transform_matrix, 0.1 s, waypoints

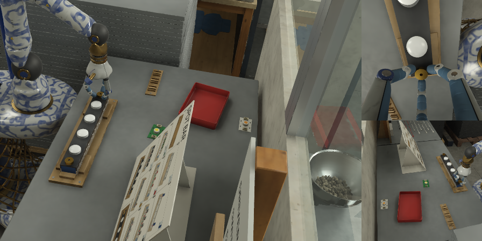R 345 -44 70, 1 0 -100, -74 67 -1, 29, tips 0 -23 146, 18 10 146, -20 12 146. Base. Camera 653 -1353 1110, 0 76 -65, 99 8 10
matrix: -0.669 -0.743 0.009 0.345 -0.743 0.669 -0.002 -0.044 -0.005 -0.008 -1.000 0.070; gripper: 0.029; thumb: 0.000 -0.023 0.146; index: 0.018 0.010 0.146; middle: -0.020 0.012 0.146
base: 0.000 0.000 0.000

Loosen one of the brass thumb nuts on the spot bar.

matrix: -0.985 -0.170 0.013 0.345 -0.170 0.985 -0.002 -0.044 -0.012 -0.004 -1.000 0.070; gripper: 0.031; index: 0.021 0.012 0.146
